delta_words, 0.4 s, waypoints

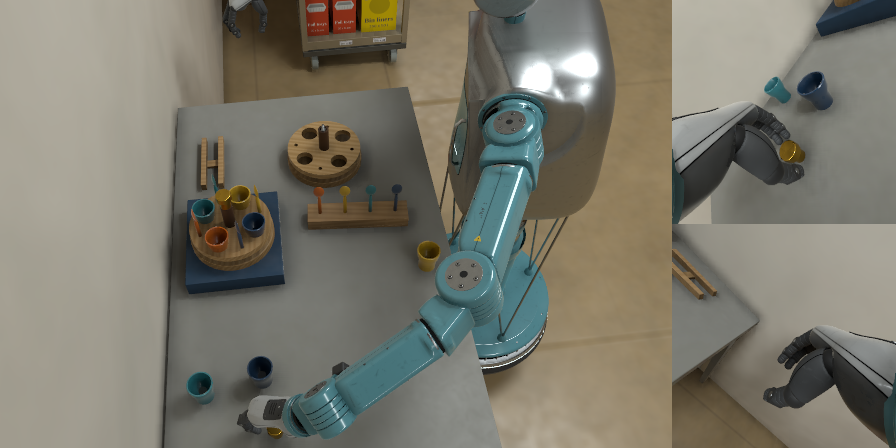R -237 1033 1350, 1 100 0, -98 1 -20, 44, tips 15 17 125, 21 76 126, 5 76 125. L -128 1136 380, 0 100 0, 98 0 -22, 46, tips 15 -17 124, 21 -77 126, 4 -77 125. Base. Camera 1170, -1 81 59, 100 2 0

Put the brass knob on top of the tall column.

R open 1t500500500i500500500m500500501 L up 1 away 2 open 1t500501500i500500500m500500500 B500500500
